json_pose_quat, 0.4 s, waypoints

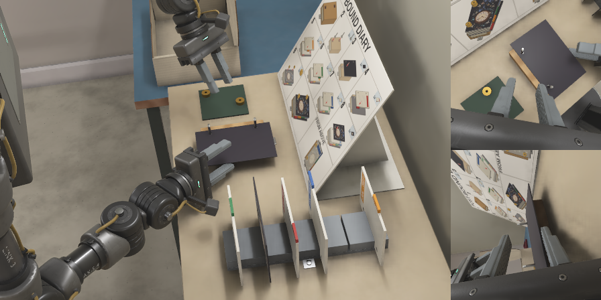R 481 45 51, 84 53 -14, -3 -21 -98, 46. L 517 194 127, 24 -40 -88, -86 -51 0, 32. Base. Camera 279 -1019 1100, 14 71 -69, 96 -27 -9
{"right": {"position": [0.481, 0.045, 0.051], "rotation": [0.546, -0.690, 0.310, -0.360], "gripper": 0.046}, "left": {"position": [0.517, 0.194, 0.127], "rotation": [0.118, 0.843, -0.480, 0.210], "gripper": 0.032}, "base": [0.000, 0.000, 0.000]}

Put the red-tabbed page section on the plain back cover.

{"right": {"position": [0.456, 0.006, 0.070], "rotation": [0.540, -0.716, 0.246, -0.367], "gripper": 0.025}, "left": {"position": [0.517, 0.193, 0.127]}}
